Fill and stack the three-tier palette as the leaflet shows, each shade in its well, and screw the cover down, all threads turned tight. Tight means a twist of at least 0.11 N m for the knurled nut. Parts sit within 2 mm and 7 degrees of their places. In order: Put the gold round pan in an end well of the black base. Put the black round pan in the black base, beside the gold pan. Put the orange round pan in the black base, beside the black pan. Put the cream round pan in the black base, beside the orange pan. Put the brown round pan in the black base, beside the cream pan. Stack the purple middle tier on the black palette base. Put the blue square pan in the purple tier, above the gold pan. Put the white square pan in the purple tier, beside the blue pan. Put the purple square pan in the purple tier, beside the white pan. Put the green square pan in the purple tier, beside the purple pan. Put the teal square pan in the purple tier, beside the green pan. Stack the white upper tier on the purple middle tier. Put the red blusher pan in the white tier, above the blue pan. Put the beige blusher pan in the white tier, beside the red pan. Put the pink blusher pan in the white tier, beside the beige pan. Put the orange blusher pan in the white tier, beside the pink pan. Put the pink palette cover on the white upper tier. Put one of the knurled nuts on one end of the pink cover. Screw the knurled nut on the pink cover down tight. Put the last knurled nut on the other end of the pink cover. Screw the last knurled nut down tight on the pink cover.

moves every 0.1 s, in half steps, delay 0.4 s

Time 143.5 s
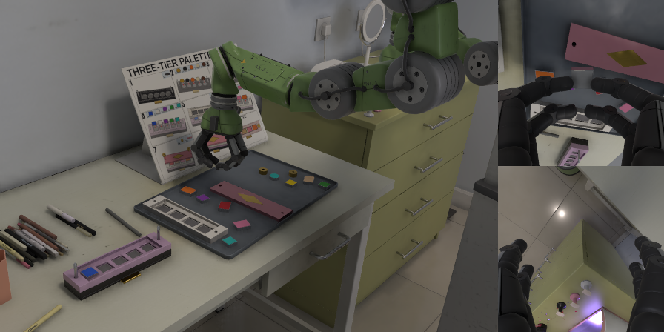C526 R604630630500600500400500498126t518426647i518574647m482574647r482426647e639584563 L487655554496599489591500458018t518517631i518484631m482488629r482512629e547588509

L441494399497510501500
L441494401497512501500
L441494401499512502500
L443494400499512502500
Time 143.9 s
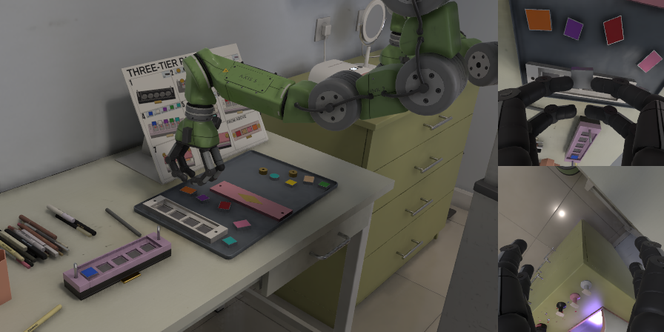C526 R604630630500600500400500498126t518426647i518574647m482574647r482426647e639584563 L474654533494599490587500450018t518517631i518484631m482488629r482512629e545590502

L443494400499512502500
L441494401499510502500
L441492401499510502500
L441494401499512502500
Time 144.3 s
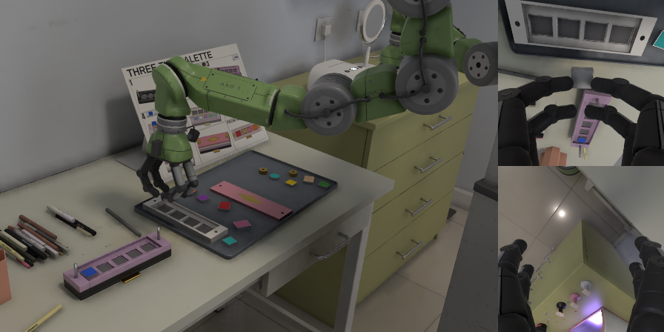C526 R604630630500600500400500498126t518426647i518574647m482574647r482426647e639584563 L460653509493599490582500442018t518517631i518484632m482488629r482512629e538590496

L441494399499512502500
L447504411499510502500
L457522427499506502500
L474536452499504502500
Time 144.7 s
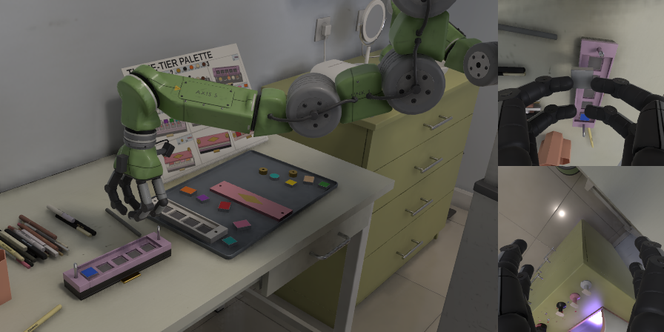C526 R604630630500600500400500498126t518426647i518574647m482574647r482426647e639584563 L449652491493599491577500437018t518517631i518484632m482488629r482512629e531589492

L490538480
L499530497
hold
hold
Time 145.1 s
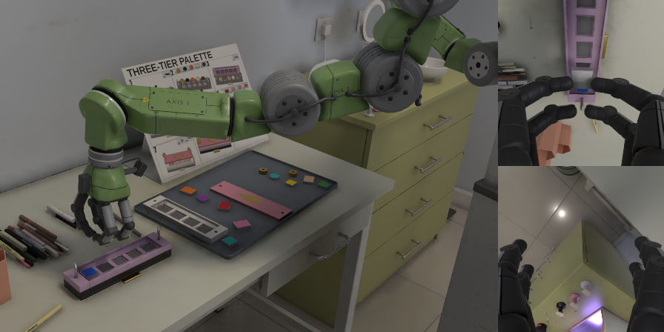C526 R604630629500600500400500498126t518426647i518574647m482574647r482426647e639584563 L438654472492599492573500431018t518517631i518484631m482488629r482512629e519586485

hold
Lt500498499i500505497
hold
hold
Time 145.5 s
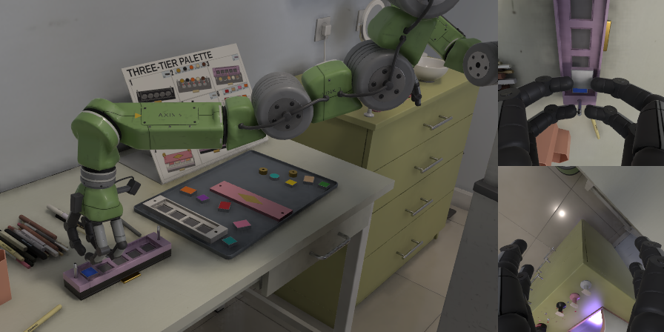C526 R604630630500600500400500498126t518426647i518574647m482574647r482426647e639584563 L436660470492599492572500431018t518517631i518484632m482488629r482512629e517587484

L504498502
hold
L504498502
hold
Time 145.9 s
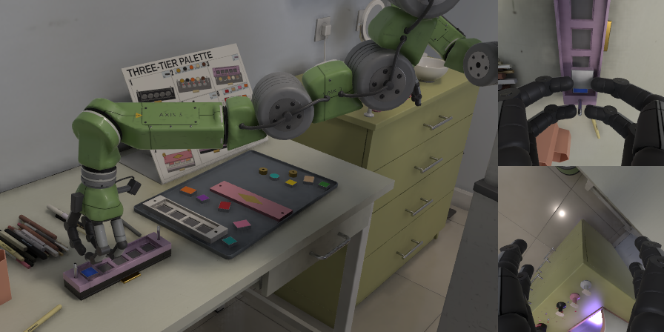C526 R604630630500600500400500498126t518426647i518574647m482574647r482426647e639584563 L436661470491599491572500431018t518518631i518484631m482488629r482512629e517587484

hold
L502510501
L501522503498500499500
L501528503
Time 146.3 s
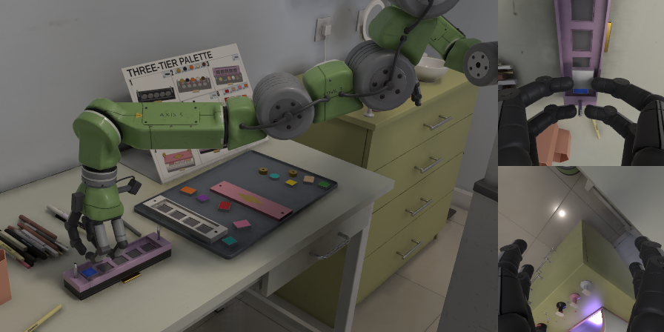C526 R604630630500600500400500498126t518426647i518574647m482574647r482426647e639584563 L436661470491599491572500431018t518518631i518484631m482488629r482512629e518587484

L501524503
L502520501
L503512499
hold
L504500500
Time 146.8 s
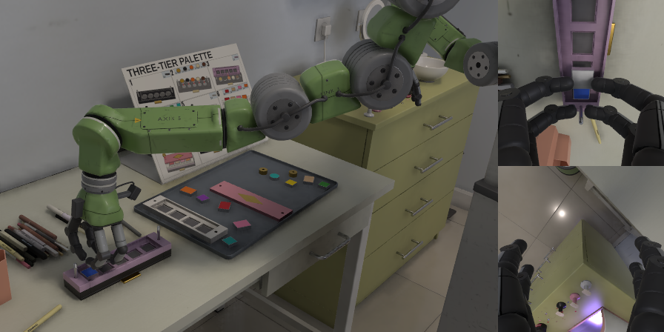C526 R604630630500600500400500498126t518426647i518574647m482574647r482426647e639584563 L436665470492599491572499431018t518518631i518484631m482488629r482512629e516588484

L502498501
hold
Lt500498499i500503499
Lt500499500i500501500
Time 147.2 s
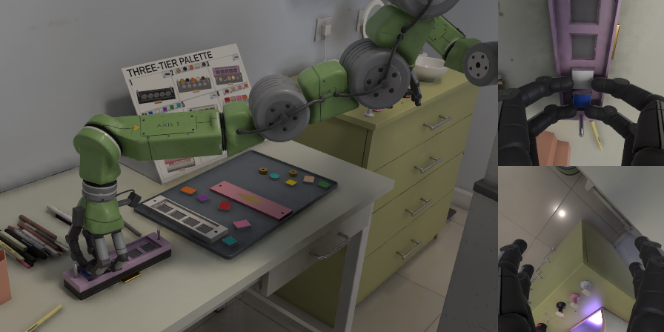C526 R604630630500600500400500498126t518426647i518574647m482574647r482426647e639584563 L436668470492599491572499431018t518518631i518484631m482488629r482512629e516588484

Lt500501500i500499500m500499500r500501500
Lt500502500i500498500m500498500r500502500
Lt500503500i500497500m500497500r500503500
Li500497500m500494501r500506501
Lt500501500
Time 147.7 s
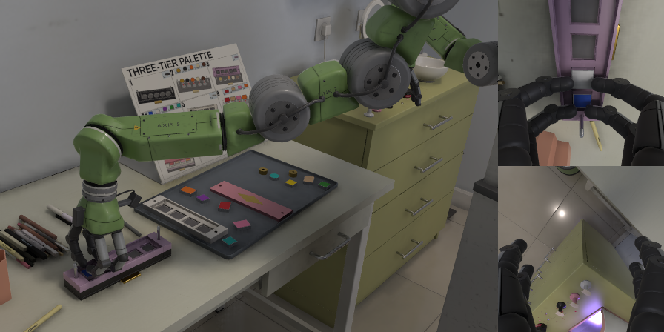C526 R604630630500600500400500498126t518426647i518574647m482574647r482426647e639584563 L436668471492599491572499431018t518518631i518484631m482488629r482512629e516588484

Li500498500
hold
hold
L503496499
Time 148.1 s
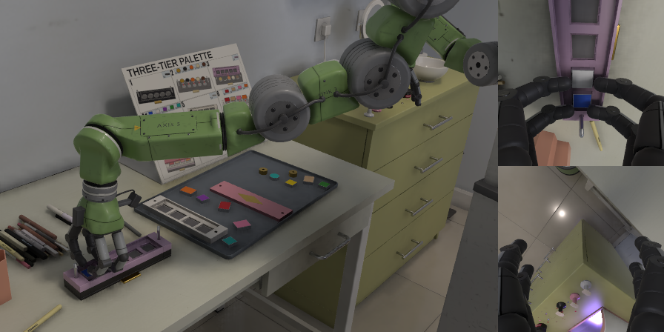C526 R604630630500600500400500498126t518426647i518574647m482574647r482426647e639584563 L436668471492599491572499431023t518521631i518482631m482484630r482516630e516588484

L503478499i500499500
L502458501t500499500
L503434504m500499500r500501500
L509424513500502500500
L524436542500504500500e527500517
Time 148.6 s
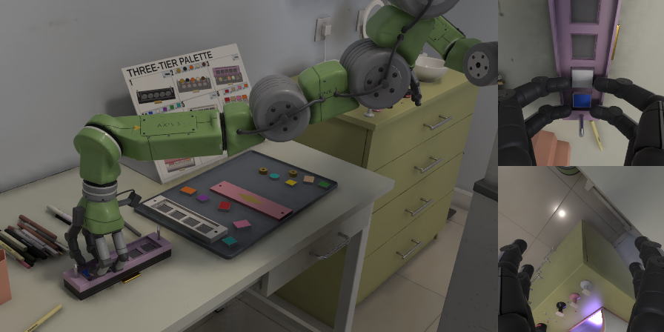C526 R604630630500600500400500498126t518426647i518574647m482574647r482426647e639584563 L436667470492599491572499431025t518521631i518480631m482481630r482519630e516588484

L541462572501504498500e540510528
L550486590501506498500e546516533
L551496593501506498500
L552504595501506498500
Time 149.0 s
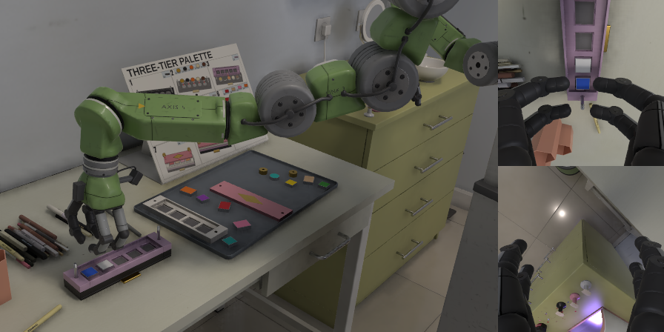C526 R604630629500600500400500498126t518426647i518574647m482574647r482426647e639584563 L438653474491599491571500430024t518520631i518480631m482481630r482519630e521587486

L552504595501506498500
L553504594501506498500
L552502595500506500500
L552502595
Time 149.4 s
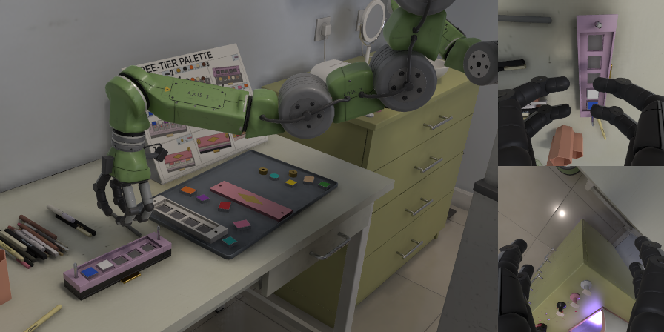C526 R604630630500600500400500498126t518426647i518574647m482574647r482426647e639584563 L447651491491599491569500427024t518520631i518480631m482480630r482520630e528589491

L552502595501504498500
L553504594503506499500
L551504593503506499500
L551502593503506499500
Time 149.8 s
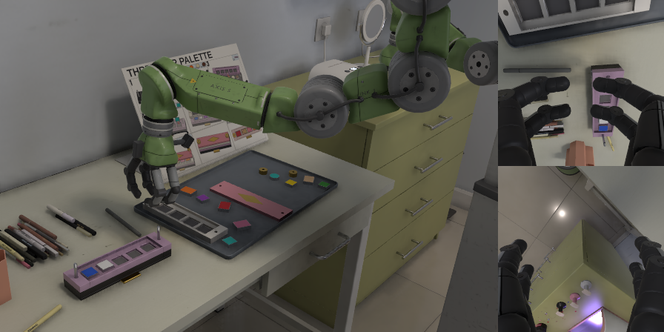C526 R604630630500600500400500498126t518426647i518574647m482574647r482426647e639584563 L457652511490599491565499424024t518520631i518480631m482480630r482520630e537591497

L549504592501506498500
L546512581501506498500
L536520568
L524528542
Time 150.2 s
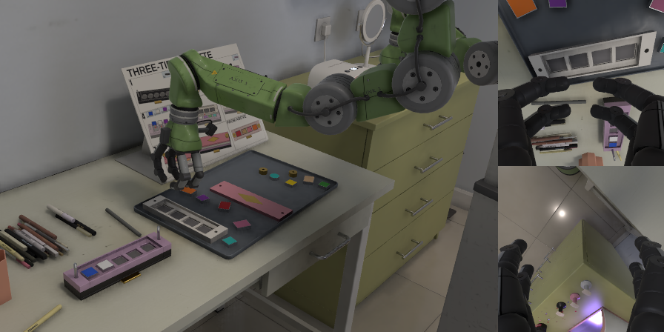C526 R604630630500600500400500498126t518426647i518574647m482574647r482426647e639584563 L468653531490599492563500422024t518520631i518480631m482480630r482520630e543591501

L513528519i500501500
L505518504
hold
hold
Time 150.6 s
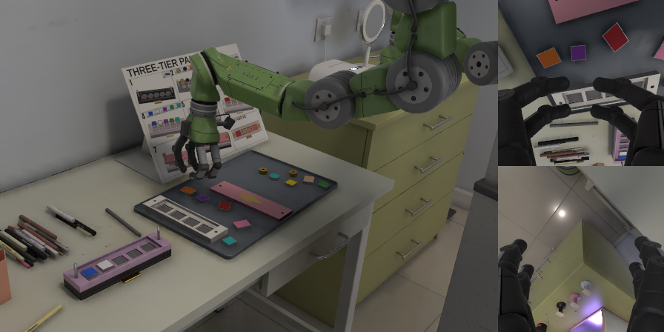C526 R604630630500600500400500498126t518426647i518574647m482574647r482426647e639584563 L476656547490599492560499420024t518520631i518480631m482480630r482520630e545591506

hold
L501514498500498500500t500502499i500497500m500498500r500502500
L499532497500496500500
L499542497501494503500i500498500
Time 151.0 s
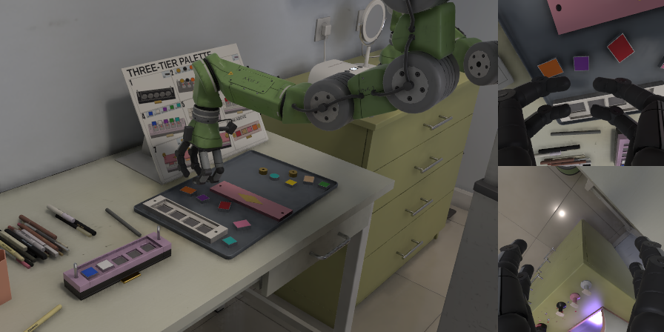C526 R604630630500600500400500498126t518426647i518574647m482574647r482426647e639584563 L477660548491599492560499420023t518520631i518481631m482480630r482520630e545592507

L499542497501494503500r500501500
L502536496502496501500
L502530496500496500500
L502522496
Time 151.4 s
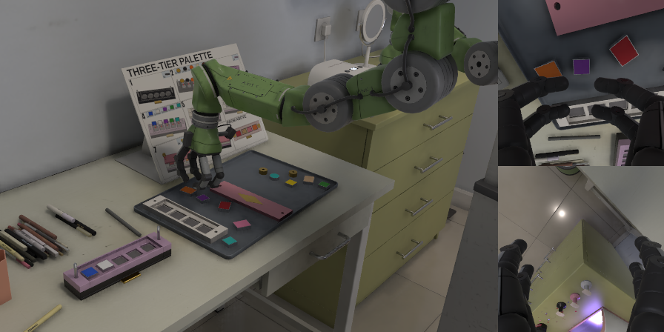C526 R604630630500600500400500498126t518426647i518574647m482574647r482426647e639584563 L477664548491599492562499421027t518522630i518478631m482479630r482521630e544593507

L500516500
hold
hold
hold
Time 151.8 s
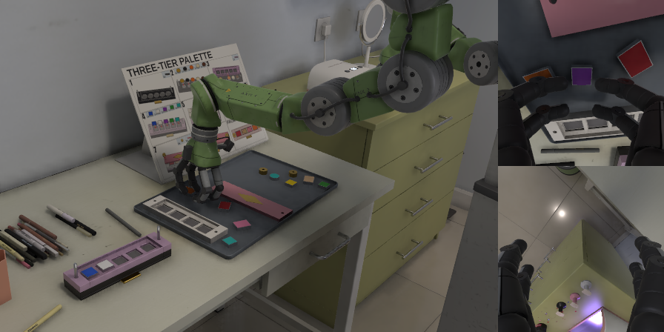C526 R604630630500600500400500498126t518426647i518574647m482574647r482426647e639584563 L477672548491599492564499424028t518522630i518478631m482479630r482522630e544595508

hold
Lt500495500i500505500m500505500r500495500
hold
Lt500495500i500505500r500495500
Li500505500m500504500r500495500
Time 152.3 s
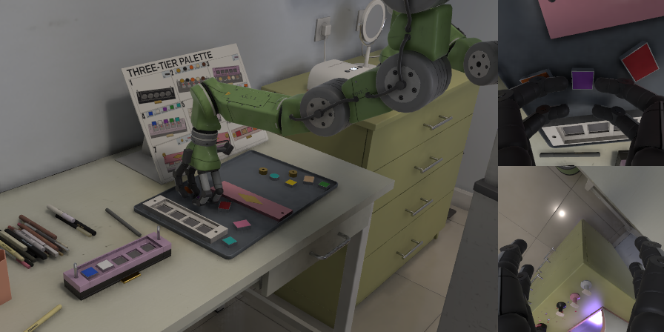C526 R604630630500600500400500498126t518426647i518574647m482574647r482426647e639584563 L477673548491599492564500424028t518522630i518478631m482479630r482522630e543595508

Lt500502500i500501500m500501500r500499500
Lt500500499i500503498m500502499r500498499
L503490499
L501468498t500498500i500504499m500503499r500497499
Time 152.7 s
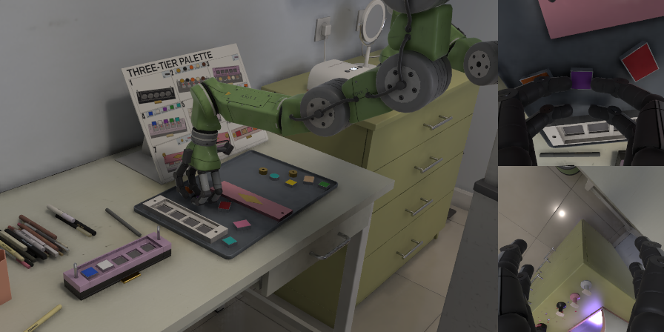C526 R604630630500600500400500498126t518426647i518574647m482574647r482426647e639584563 L477673548491599492564500424018t518517631i518483631m482484630r482516630e543595508

L498444495
L495426487t500497499e504488491
L486430465500498500500
L468450432500496500500m500501500
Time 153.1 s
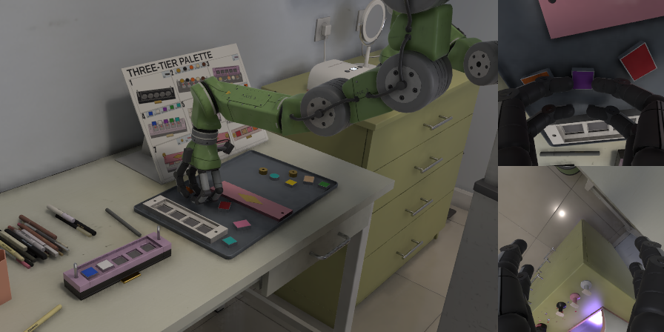C526 R604630630500600500400500498126t518426647i518574647m482574647r482426647e639584563 L477672548491599492564500424018t518519630i518484630m482485630r482515630e543595508

L456472406
L451484397498496499500
L453490398498494499500
L453490398500494500500
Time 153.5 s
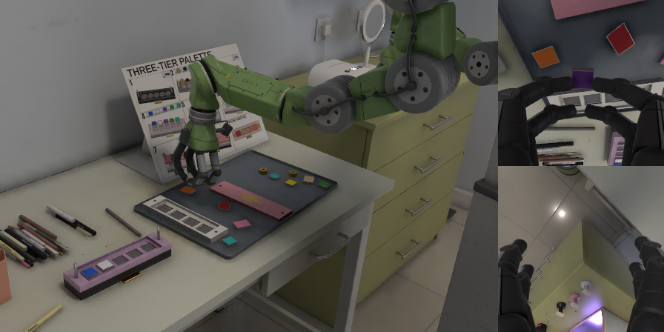C526 R604630630500600500400500498126t518426647i518574647m482574647r482426647e639584563 L474658543490599492565501424018t518518631i518484631m482487629r482512629e545593506

L453490398500496500500
L453490398497496501500
L453490398497496501500
L452488400499496502500
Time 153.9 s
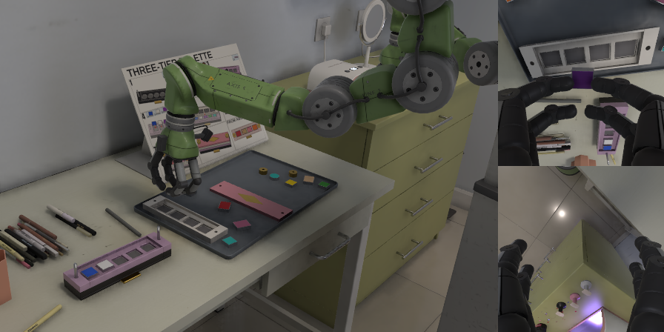C526 R604630630500600500400500498126t518426647i518574647m482574647r482426647e639584563 L463655519491599492568500427018t518518631i518484631m482488629r482512629e541592499

L453490398499494502500
L453490398
L459502410497496501500
L466518426
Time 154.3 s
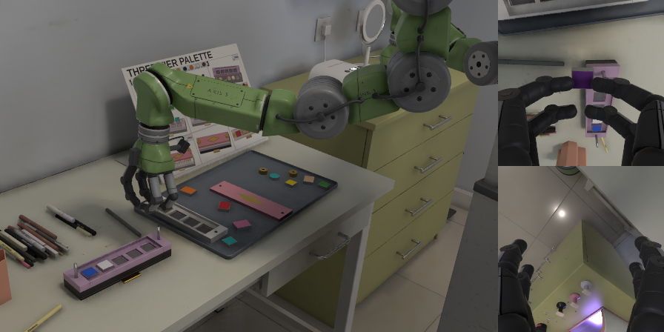C526 R604630630500600500400500498126t518426647i518574647m482574647r482426647e639584563 L453653498492599492570500428018t518518631i518484631m482488629r482512629e534591494

L479534450
L491538478
L500530496
hold
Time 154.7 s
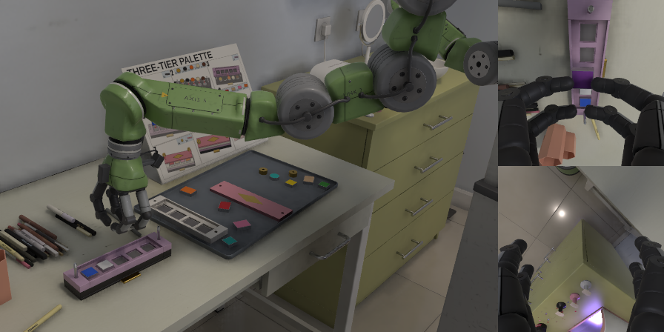C526 R604630630500600500400500498126t518426647i518574647m482574647r482426647e639584563 L444653481492599491572500430018t518518631i518484631m482488629r482512629e527589489

hold
hold
hold
L502512501502498501500
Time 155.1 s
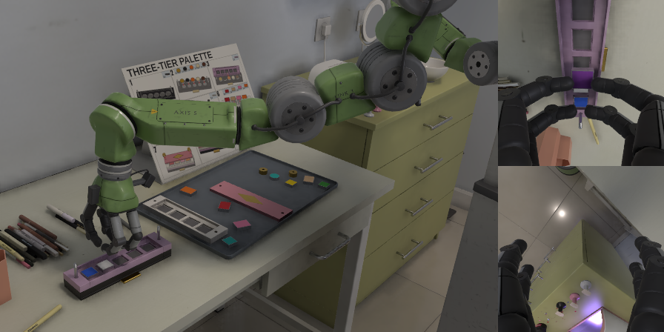C526 R604630630500600500400500498126t518426647i518574647m482574647r482426647e639584563 L442660476492599491572500431018t518518631i518484631m482488629r482512629e524589487

L501524503
L502528501
L502526501
L504520500
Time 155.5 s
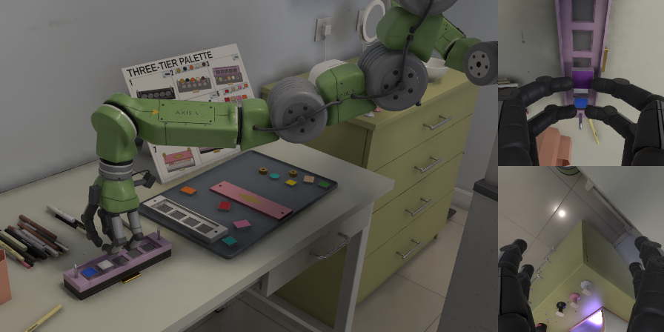C526 R604630630500600500400500498126t518426647i518574647m482574647r482426647e639584563 L442660477491599491572500431018t518518631i518484631m482488629r482512629e524590487

L502514501
hold
hold
hold
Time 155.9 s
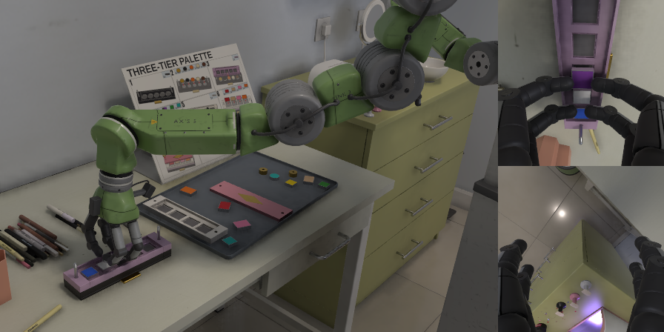C526 R604630630500600500400500498126t518426647i518574647m482574647r482426647e639584563 L442667477492599491572500431018t518518631i518484631m482488629r482512629e523591487

L503500499500498500500t500499499i500502499
Lt500500501i500501500
Lt500501500i500499500m500499500r500501500
L502498501t500502500i500498500m500498500r500502500
Lt500503500i500497500m500497500r500503500
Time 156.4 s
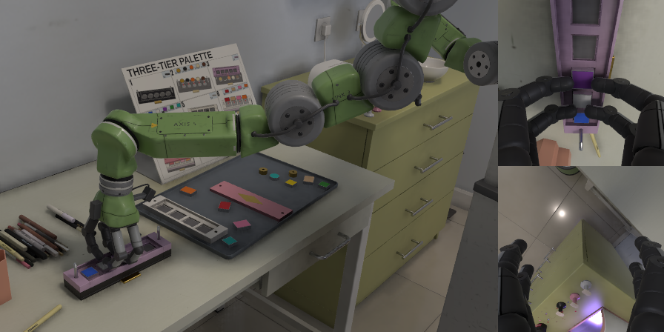C526 R604630630500600500400500498126t518426647i518574647m482574647r482426647e639584563 L442668477492599491573500431018t518518631i518484631m482488629r482512629e523591487

Lt500503500i500496500m500496500r500504500
Lt500501500
Li500497500
hold
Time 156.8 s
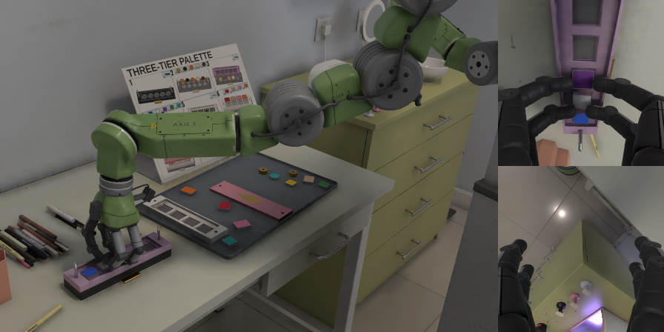C526 R604630630500600500400500498126t518426647i518574647m482574647r482426647e639584563 L442668477492599491573500432021t518520631i518483631m482486629r482514629e523591487

Li500498501
L503488499i500498501
L503468499i500498501
L505442503500502500500m500498500r500501500
L509422509500508500500t500499500i500501500m500498501r500502501
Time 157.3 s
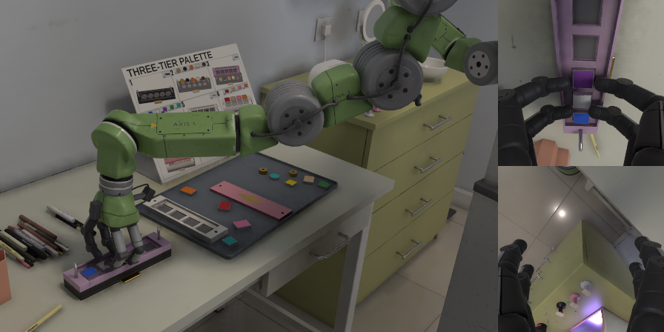C526 R604630630500600500400500498126t518426647i518574647m482574647r482426647e639584563 L442668477492599491573500432025t518521631i518480630m482483629r482517629e523591487

L523426531499514502500m500498501r500502501e530498512
L546454562497522501500i500501499m500498501r500502501e551516522
L564482584497528501500e565522526
L571496593497530501500
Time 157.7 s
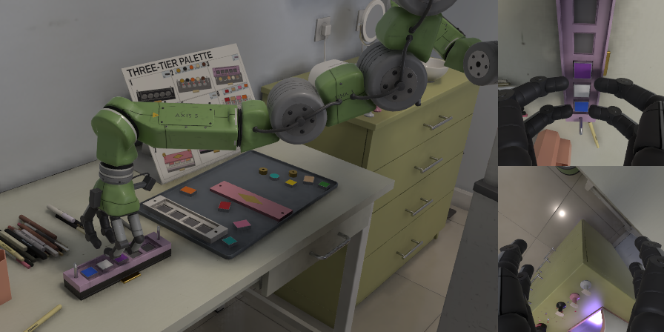C526 R604630630500600500400500498126t518426647i518574647m482574647r482426647e639584563 L442660477491599491572500431026t518521631i518479631m482483629r482517629e524590487

L571502593498532499500
L571506593500532500500
L571506593499530502500
L571506593499530502500
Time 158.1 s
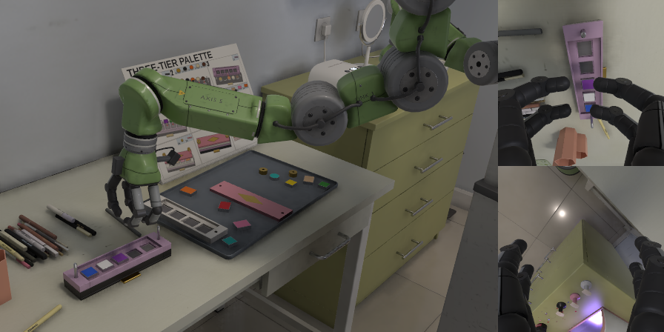C526 R604630630500600500400500498126t518426647i518574647m482574647r482426647e639583563 L453651493487599491558500418024t518520631i518480630m482481630r482519630e538593492

L572504591500530500500
L572504591502532501500
L574506592501532503500
L574506590501530503500
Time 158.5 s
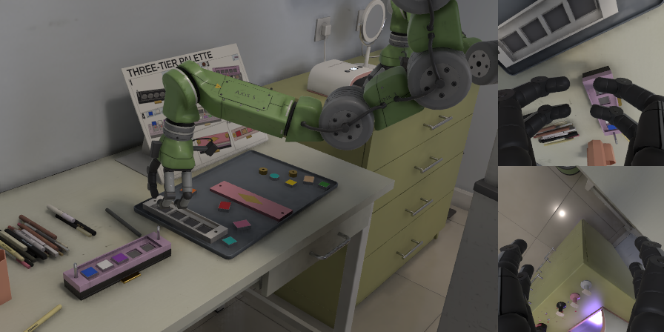C526 R604630630500600500400500498126t518426647i518574647m482574647r482426647e639583563 L467653512484598493539500408024t518520631i518480630m482481630r482519630e551595494

L576506587500530500500
L579506586502530501500
L580504584501530503500
L582504583501530503500
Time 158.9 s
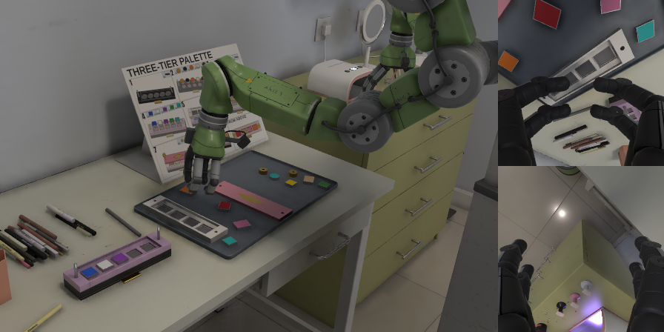C526 R604630630500600500400500498126t518426647i518574647m482574647r482426647e639583563 L480653529481598496520500402024t518520631i518480630m482481630r482519630e558596494

L587504579502530501500
L588504575502532501500
L591506570502532501500
L595506565502530501500
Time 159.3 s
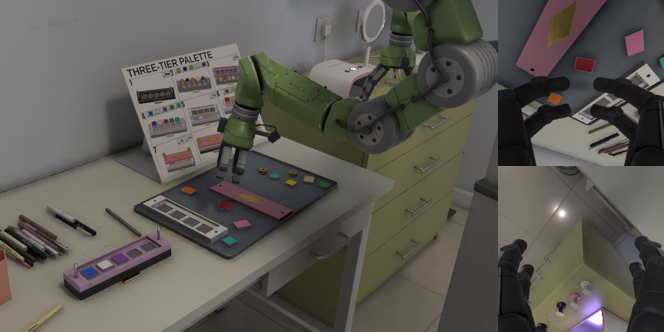C526 R604630630500600500400500498126t518426647i518574647m482574647r482426647e639583563 L496654547479598499499499400024t518520631i518480630m482481630r482519630e564596493

L601506559502530501500
L604504551502530501500
L607504546502530501500
L609504545502530501500
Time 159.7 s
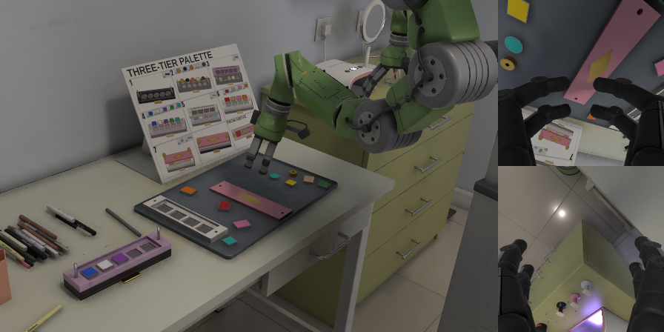C526 R604630630500600500400500498126t518426647i518574647m482574647r482426647e639583563 L514655562477597504478499403024t518520631i518480630m482481630r482519630e566596492

L603512540502528501500
L588524535503522499500
L562532523503516499500e502514510
L533538509e502516505
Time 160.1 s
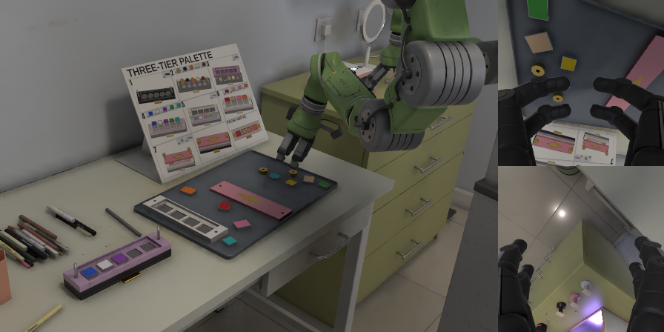C526 R604630630500600500400500498126t518426647i518574647m482574647r482426647e639583563 L538656574477597510456499410024t518520631i518480630m482481630r482519630e568596492

L513530502e501512503
hold
L501502498
hold
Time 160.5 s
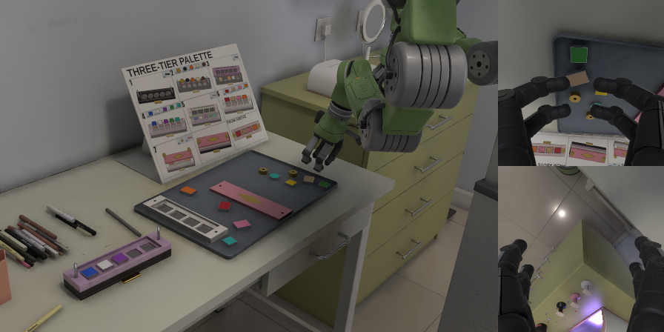C526 R604630630500600500400500498126t518426647i518574647m482574647r482426647e639584563 L551661580477596514446499416024t518520631i518480630m482480630r482519630e568598494

hold
hold
hold
L499500497
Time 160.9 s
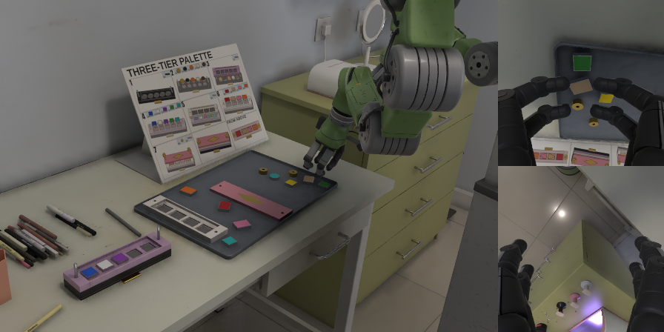C526 R604630630500600500400500498126t518426647i518574647m482574647r482426647e639584563 L552664580478597514445500416024t518520631i518480630m482480630r482519630e568599494

hold
L499500497
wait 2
L501512498t500502500i500498500m500498500r500503500
L501526498
L501532498498500499500m500498500r500502500
L503530499
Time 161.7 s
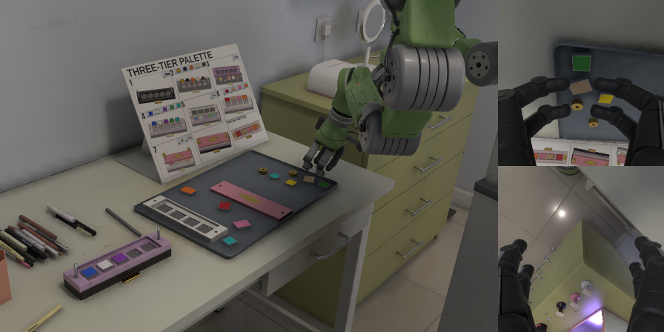C526 R604630630500600500400500498126t518426647i518574647m482574647r482426647e639584563 L552664580478597514445500416024t518520631i518480630m482480630r482519630e568599494

L501524498
L501518498
hold
L502502496
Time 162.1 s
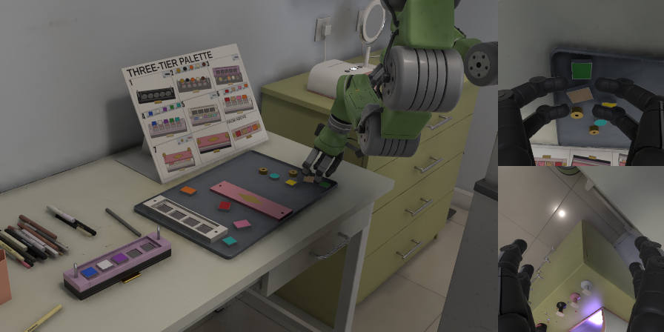C526 R604630630500600500400500498126t518426647i518574647m482574647r482426647e639584563 L552669580478597513445499416028t518522631i518478630m482479630r482522630e568600494

hold
hold
Lt500496500i500503500m500503500r500497500
Lt500494500i500505500m500505500r500495500
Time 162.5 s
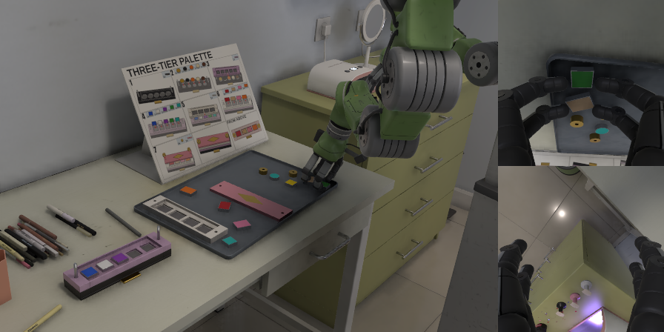C526 R604630630500600500400500498126t518426647i518574647m482574647r482426647e639584563 L552673580478597513445499416028t518522631i518478630m482478630r482522630e568601495

hold
Lt500496500i500505500m500505500r500495500
Lt500502500i500501500m500501500r500499500
Lt500501499i500503499m500502499r500498499
L501498498
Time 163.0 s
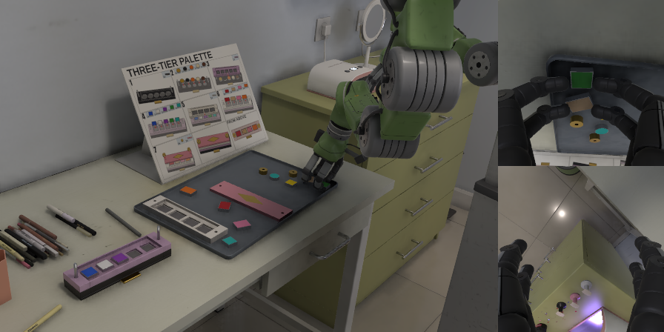C526 R604630630500600500400500498126t518426647i518574647m482574647r482426647e639584563 L552673580478597513445499416022t518519631i518480630m482480630r482520630e568601495

L500480500t500498499i500504499m500503499r500497499
L498458499500498500500
L491434496500494500500t500497499
L481426489500490500500
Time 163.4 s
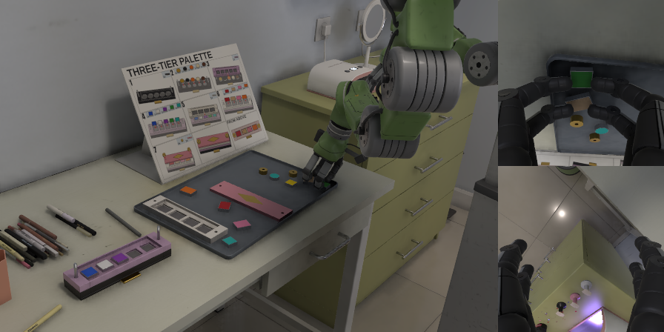C526 R604630630500600500400500498126t518426647i518574647m482574647r482426647e639584563 L552673580479597513445500416019t518518631i518483630m482484630r482516630e568601495

L451442477500482500500r500499500
L419464466500474500500i500504498
L402482458500470500500
L399492457499470502500
